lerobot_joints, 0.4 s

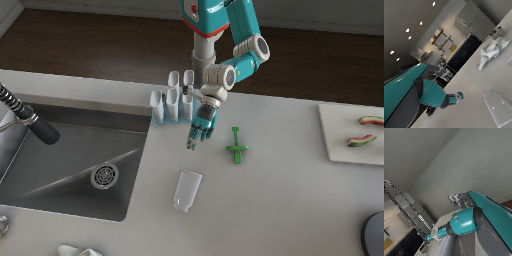R joints 156 10 -101 139 -128 107 35, 267 31 418, 79 60 13, 58 -80 15, 63, tips 10 -8 81, 14 69 82, 3 70 83, -8 70 80, -19 69 68. L joints 32 59 1 78 28 -49 30, 420 466 202, 49 25 -84, -67 -51 -54, 30, tips 10 -11 82, 15 -51 83, 4 -51 83, -7 -26 44, -14 -26 40. Torso joints 498. Camera 570 666 695, -30 -41 -86, -80 61 -1
{"right_j1.pos": 155.7, "right_j2.pos": 9.7, "right_j3.pos": -101.0, "right_j4.pos": 139.2, "right_j5.pos": -127.7, "right_j6.pos": 107.1, "right_j7.pos": 35.3, "right_grip.pos": 100, "right_thumb_x.pos": 9.8, "right_thumb_y.pos": -7.6, "right_thumb_z.pos": 81.3, "right_index_x.pos": 13.9, "right_index_y.pos": 69.4, "right_index_z.pos": 82.1, "right_middle_x.pos": 2.6, "right_middle_y.pos": 69.8, "right_middle_z.pos": 82.7, "right_ring_x.pos": -8.3, "right_ring_y.pos": 70.1, "right_ring_z.pos": 80.3, "right_little_x.pos": -18.6, "right_little_y.pos": 68.6, "right_little_z.pos": 67.6, "left_j1.pos": 32.4, "left_j2.pos": 59.1, "left_j3.pos": 0.7, "left_j4.pos": 78.1, "left_j5.pos": 27.5, "left_j6.pos": -48.6, "left_j7.pos": 30.2, "left_grip.pos": 47, "left_thumb_x.pos": 10.1, "left_thumb_y.pos": -11.0, "left_thumb_z.pos": 82.3, "left_index_x.pos": 15.4, "left_index_y.pos": -50.8, "left_index_z.pos": 82.8, "left_middle_x.pos": 3.7, "left_middle_y.pos": -51.0, "left_middle_z.pos": 82.8, "left_ring_x.pos": -6.5, "left_ring_y.pos": -26.3, "left_ring_z.pos": 44.0, "left_little_x.pos": -13.6, "left_little_y.pos": -26.0, "left_little_z.pos": 39.5, "t1.pos": 497.8}

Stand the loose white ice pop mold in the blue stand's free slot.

{"right_j1.pos": 155.8, "right_j2.pos": 9.6, "right_j3.pos": -100.9, "right_j4.pos": 139.3, "right_j5.pos": -127.5, "right_j6.pos": 107.2, "right_j7.pos": 35.3, "right_grip.pos": 100, "right_thumb_x.pos": 9.8, "right_thumb_y.pos": -7.6, "right_thumb_z.pos": 81.3, "right_index_x.pos": 13.9, "right_index_y.pos": 69.4, "right_index_z.pos": 82.1, "right_middle_x.pos": 2.6, "right_middle_y.pos": 69.8, "right_middle_z.pos": 82.7, "right_ring_x.pos": -8.3, "right_ring_y.pos": 70.0, "right_ring_z.pos": 80.3, "right_little_x.pos": -18.6, "right_little_y.pos": 68.6, "right_little_z.pos": 67.6, "left_j1.pos": 37.4, "left_j2.pos": 55.9, "left_j3.pos": -3.5, "left_j4.pos": 73.8, "left_j5.pos": 19.4, "left_j6.pos": -46.1, "left_j7.pos": 29.8, "left_grip.pos": 47, "left_thumb_x.pos": 10.0, "left_thumb_y.pos": -11.3, "left_thumb_z.pos": 82.3, "left_index_x.pos": 15.3, "left_index_y.pos": -50.7, "left_index_z.pos": 82.8, "left_middle_x.pos": 3.7, "left_middle_y.pos": -51.0, "left_middle_z.pos": 82.9, "left_ring_x.pos": -5.9, "left_ring_y.pos": -26.4, "left_ring_z.pos": 43.5, "left_little_x.pos": -14.2, "left_little_y.pos": -26.0, "left_little_z.pos": 39.0, "t1.pos": 497.9}
